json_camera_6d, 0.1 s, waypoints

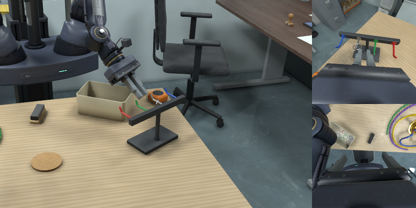R -334 -265 1345, -5 87 48, -89 18 -42, 110. L -47 -34 1363, 62 78 -3, -60 45 -66, 13. Camera 782, 5 -87 -48
{"right": {"position": [-0.334, -0.265, 1.345], "rotation": [0.450, 0.454, -0.769, -0.892, 0.177, -0.417], "gripper": 0.110}, "left": {"position": [-0.047, -0.034, 1.363], "rotation": [0.500, -0.430, -0.752, -0.602, 0.452, -0.658], "gripper": 0.013}}

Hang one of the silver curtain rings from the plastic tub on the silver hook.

{"right": {"position": [-0.334, -0.265, 1.345], "rotation": [0.450, 0.453, -0.770, -0.892, 0.177, -0.417], "gripper": 0.110}, "left": {"position": [-0.070, -0.063, 1.359], "rotation": [0.499, -0.429, -0.753, -0.601, 0.453, -0.658], "gripper": 0.040}}
